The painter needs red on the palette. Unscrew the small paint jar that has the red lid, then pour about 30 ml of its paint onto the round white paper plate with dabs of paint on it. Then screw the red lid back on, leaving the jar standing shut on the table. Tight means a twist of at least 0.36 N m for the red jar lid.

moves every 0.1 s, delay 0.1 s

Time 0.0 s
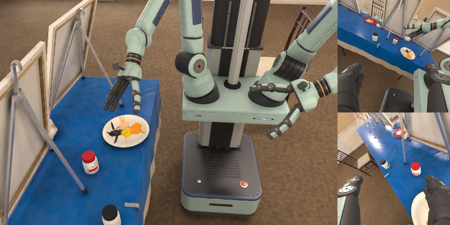C540 R453672461479566428432543559152t500408677i515590678m485590678e517572562 L581659441415553503478460589152t500592677i515409678m485409678e666577511

hold
Rt500504500i500497500m500497500 L494502500t500496500i500504500m500504500
R500500501501501499500t500507500i500493500m500493500 L484506500499500500500t500493500i500508500m500508500
R499499502501502498500t500510500i500490500m500490500 L469512500498501501500t500490500i500510500m500510500
R499498503502503498500t500510500i500490500m500490500 L456517499497502502500t500490500i500510500m500510500
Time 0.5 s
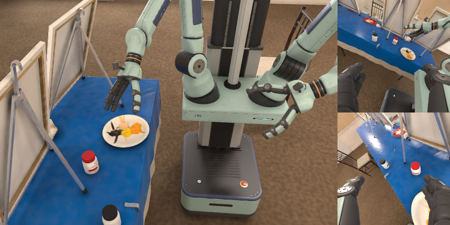C540 R453672462479567429433544560145t500415677i515583679m485583679e518572562 L575662441415553503479461590145t500585677i515417678m485417678e664577508

R499498504502503497500t500509499i500490499m500490499 L446520499496502502500t500491500i500510500m500510500
R499498504502504497500t500507499i500490499m500490499 L441521499496502502500t500493500i500510500m500510500
R498498504503504496500t500506500i500489500m500489500 L439521500495502503500t500494500i500511500m500511500
R499498503503504496500t500506500i500489500m500489500 L439521499495502503500t500494500i500511500m500511500
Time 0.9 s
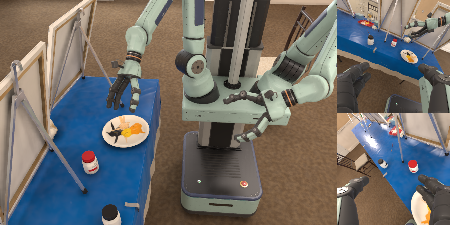C540 R453671463478569431438544565124t500425676i515571678m485571678e522571560 L554669441414551504483465592125t500575677i515428678m485428678e657579497

R499497503503505496500t500507500i500489500m500489500 L439520498495502503500t500493500i500511500m500511500
R499496504503505496500t500508500i500489500m500489500 L438520499494502503500t500493500i500504500m500504500
R499496504504506496500t500508500i500489500m500489500 L438520499494503504500t500492500i500504500m500504500
R499497503504506495500t500508500i500495500m500495500 L438520499494503504500t500492500i500503500m500503500
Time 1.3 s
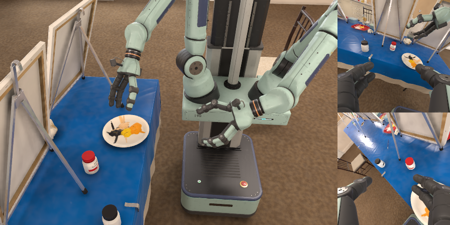C540 R452670465477574437447544572099t500435677i515556678m485556678e529571553 L524679440412547504490472596105t500566677i515439678m485439678e639587476

R499497503504507495500t500509500i500495500m500495500 L438521498494502504500t500501500e456523471
R499497504505507495500t500509500i500496500m500496500 L438521499494502503500t500494500i500510500m500510500e454525475
R499496505505508495500t500498500i500499500m500499500 L438521499494502503500t500500499i500501500m500501500e453527477
R499495504505509495500t500503500i500494500m500494500 L439520498494503504500
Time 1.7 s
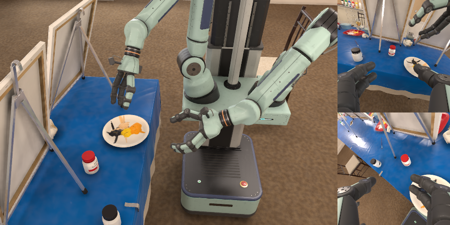C540 R452668467476580445458543580086t500443677i515552678m485552678e536571545 L498688440410544505495480598093t500561677i515446678m485446678e620598465

R498496504505509495500t500499500i500499500m500499500 L439521498493503504500t500499500i500496500m500496500
R498496505506510495500t500505500 L439522498493502504500
R498496505506511494500t500505500 L439523499494502504500t500498500
R499496505506511494500t500507500i500495500m500495500 L439523499494503504500
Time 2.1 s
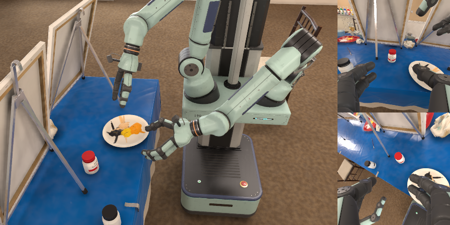C540 R451667469475585454472539588083t500444677i515550678m485550678e541571537 L476696439408540505500487599096t500560677i515442678m485442678e605608460

R499498505506512494500t500501500i500501500m500501500 L439524498494503504500
R498499505507513495500t500502500i500499500m500499500 L440525499494502503500
R498501505507513496500t500499500i500503500m500503500 L443527499494502503500
R498503505506512496500 L446528500494502503500
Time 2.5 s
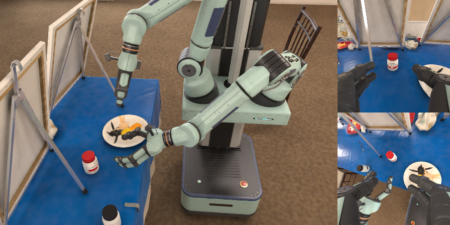C540 R450666472474591467492532594078t500448677i515549678m485549678e546573526 L451707439407537507506495600096t500560677i515442678m485442678e585626458

R499505505505510496500 L456526500496501503500
R499506504504507498500 L469521500
R500505503502504499500 L483513499
L492507499
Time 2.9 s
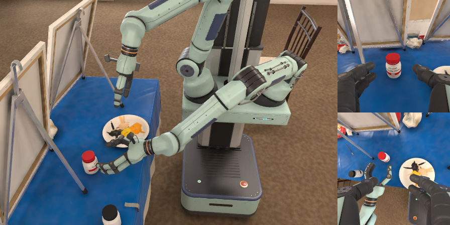C540 R450669474474594476506526596080t500448677i515551678m485551678e548576517 L434717439406535508508500600096t500560677i515442678m485442678e569643462

L496502499
R500500500
hold
hold
L496504500t500498500i500501500m500501500
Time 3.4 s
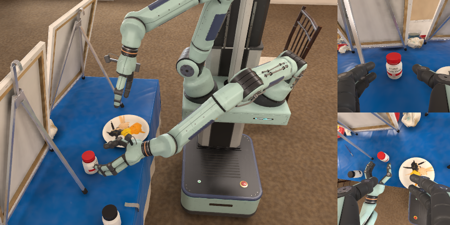C540 R450669474475594476506526596080t500448677i515551678m485551678e548576516 L433718439406534507507500600096t500560677i515442678m485442678e567647462

L491508501t500495500i500504500m500504500
L486512502
L484513502i500505500m500505500
L482514501t500497500i500505500m500505500
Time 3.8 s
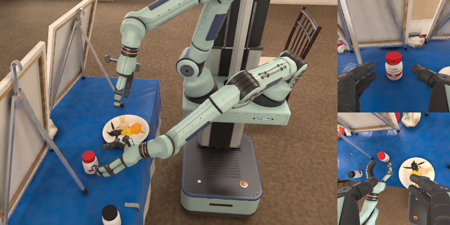C540 R450669474475594476506526596080t500448677i515551678m485551678e548576516 L429721439406534507508500600089t500556677i515445678m485445678e564651464

L481513501t500496500i500505500m500505500
L482511502t500495500i500505500m500505500
L485508502t500495500i500505500m500505500
L489505500t500495500i500505500m500505500
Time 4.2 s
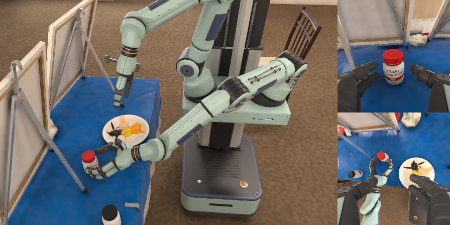C540 R450669474475594476506526596080t500448677i515551678m485551678e548576516 L422727440406534507508500600080t500552677i515450678m485450678e558661469

L493503500t500495500i500505500m500505500
L496501500t500495500i500505500m500505500
Lt500495500i500505500m500505500
Lt500495500i500505500m500505500
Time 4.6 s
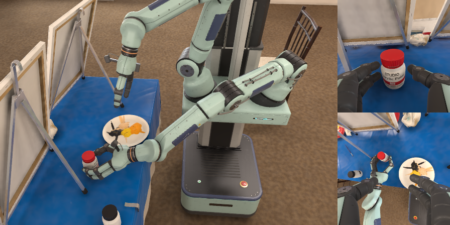C540 R450669474475594476506526596080t500448677i515551678m485551678e548576516 L418728440406534507508500600068t500546677i515456678m485456678e555667472

Lt500495500i500505500m500505500
Lt500495500i500505500m500505500
Lt500495500i500506500m500506500
Lt500499500i500506500m500501500
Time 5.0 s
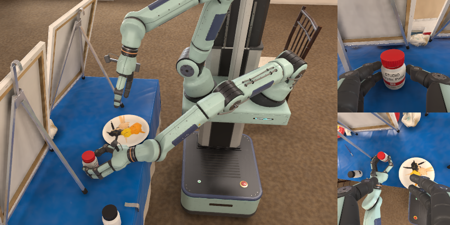C540 R450669474475594476506526596080t500448677i515551678m485551678e548576516 L418728440406534507507500600057t500540677i515461678m485461678e555667472

Lt500496499i500503499m500504499
Lt500487497i500509498m500509498
Lt500479494i500514496m500515496
Lt500478494i500516496m500516496
L500498500i500517496m500517496
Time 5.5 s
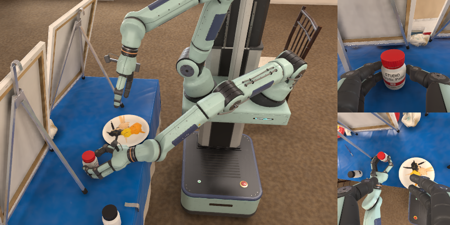C540 R450669474475594476506526596080t500448677i515551678m485551678e548576516 L418728440406534507507500600053t500538676i515463678m485463678e555667472

L500495500
L501490501
L502485502
L504481503500501500500
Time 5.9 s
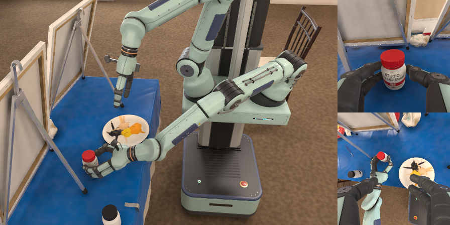C540 R450669474475594476506526596080t500448677i515551678m485551678e548576516 L418726440406534507507500600052t500538676i515464678m485463678e555665472

L507477506500502500500
L515474513500507500500
R500500500501501499500 L523474521500513500500
R500503500503501497500 L530480527500518500500
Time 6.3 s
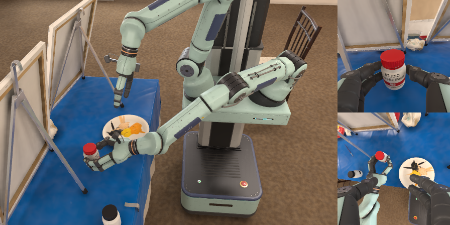C540 R450669474475594476506526596080t500448677i515551678m485551678e548576516 L421717443407534511512500599052t500538676i515464678m485463678e558654470

R500508499505500494500 L534487532500522500500
R499519499508500491500 L536494534501522499500
R498529499510500489500e460498486 L537499535501521499500e509487496
R498535499511500488500e449496495 L536503535500518500500
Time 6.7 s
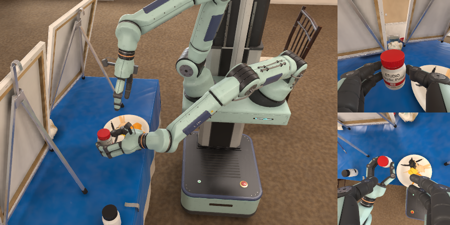C540 R450673474482597484509518598080t500448677i515551678m485551678e541576512 L435711457413534535538500593052t500538676i515464678m485463678e565643466

R499536499509500489500e445496503 L533505533500514500500
R500529500507500492500e454498506 L526504527501509500500
R500520499504500495500e466499507 L519503519501505499500
R500511499502500498500e479499507 L510502510
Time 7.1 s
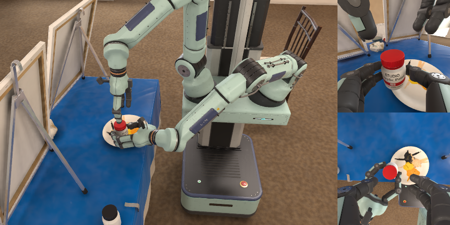C540 R450688474499600499510501599080t500448677i515551678m485551678e517574511 L449713471421534552555500584052t500538676i515464678m485463678e570636464

R500505500e488499507
R500501500500500500500 L501500500500501500500
hold
hold
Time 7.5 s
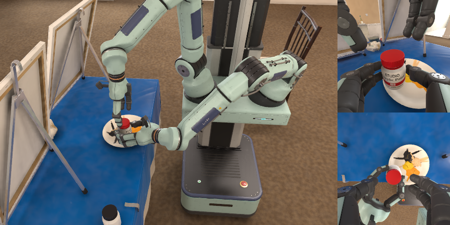C540 R450691474500600500511500599080t500448677i515551678m485551678e514574513 L451713473422534553556500583052t500538676i515464678m485463678e571636464

hold
R501505500500501500500t500502500i500498500m500498500e496500501
R501510499500502500500t500505500i500495500m500495500e491500502
R500514499500503500500e487501503
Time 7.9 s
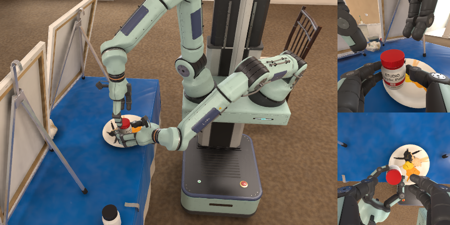C540 R450692474500600500511500599079t500449677i515550678m485550678e512574514 L451713473422534553556500583052t500538676i515464678m485463678e571636464

R501516499500504500500t500505500i500495500m500495500e487502502
R501516500500504500500t500505500i500495500m500495500e485502503
R501513500500503500500t500505500i500495500m500495500e482500509
R500509500500502500500t500505500i500495500m500495500e478500516
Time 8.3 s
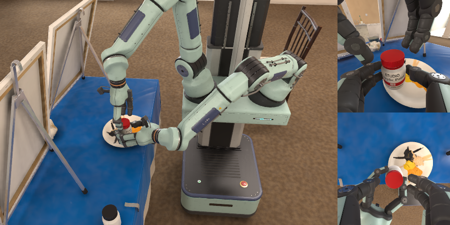C540 R450699473500600500517500599067t500455677i515544678m485544678e505575515 L451713473422534553556500583052t500538676i515464678m485463678e571636464

R500506500t500505500i500495500m500495500e477500520
R500503500t500505500i500495500m500495500e485500514
Rt500505500i500495500m500495500e495500506
R501500500500501501500t500505500i500495500m500495500
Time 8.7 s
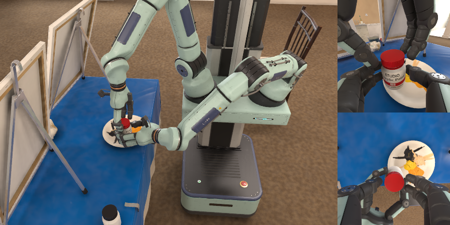C540 R450701473500600500518500598057t500460677i515539678m485539678e499575521 L451713473422534553556500583052t500538676i515464678m485463678e571636464

Rt500505500i500495500m500495500
R500500500500500500500t500506500i500495500m500495500
Rt500506500i500495500m500495500
Rt500500499i500499500m500495500
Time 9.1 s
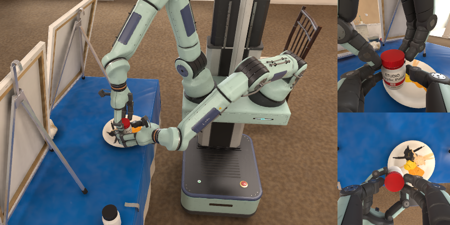C540 R450701473500600500519500598045t500466677i515534678m485533678e500575521 L451713473422534553556500583052t500538676i515464678m485463678e571636464

Rt500505498i500496499m500497499
Rt500513496i500490497m500491497
Rt500521494i500485496m500486496
R500500500500499500500t500522493i500484496m500485496
R500499500500495500500m500485496
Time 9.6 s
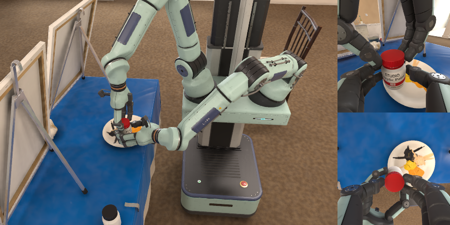C540 R450701473500600500518500598041t500468676i515532678m485531678e499575521 L451713473422534553556500583052t500538676i515464678m485463678e571636464

R500499500500489500500i500484496m500484496
R500499500500481500500
R500499500500474500500
R500499500499465500500e479503523
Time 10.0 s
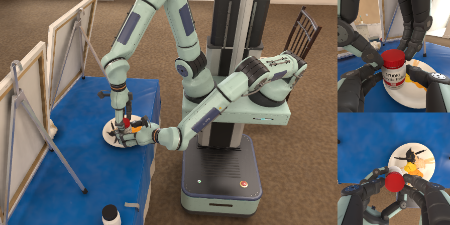C540 R450701473500600500504499600040t500468676i515532678m485531678e497575523 L451713473422534552556500583052t500539676i515464678m485464677e571635464

R500499500499457500500 L501500501
R500499500500453500500
R500499499500454500500
R500499499500456500500e484505514
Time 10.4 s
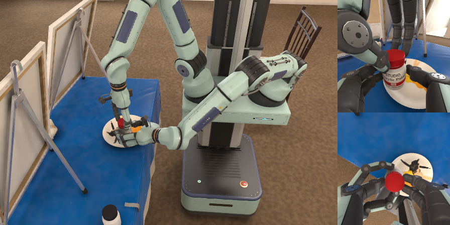C540 R450701473500600500442500581040t500468676i515531678m485531678e486577534 L451713473422535552555500583052t500539676i515464678m485464677e571635464

R500499499500457500500e493502506
R500499499500457500500e499501502
R500499499499458500500e501501501
R499499500499458500500
